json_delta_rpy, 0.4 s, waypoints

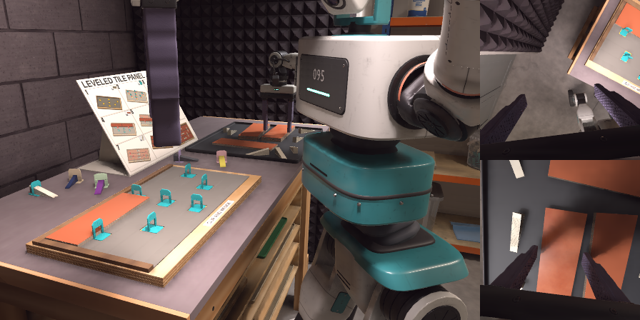R -17 -690 938, 0 0 -100, 82 -58 0, 84. L 458 267 1193, 0 0 -100, 0 -100 0, 128. Base. Camera 475 686 1277, -23 -92 -31, -97 24 -1

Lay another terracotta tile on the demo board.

{"right": {"position": {"x": 0.2, "y": -0.2, "z": -10.0}, "rotation": {"roll": -0.1, "pitch": 0.0, "yaw": 0.0}, "grip": 0.34}, "base": {"forward": -0.2, "left": 0.0, "turn_left": 0.0}}
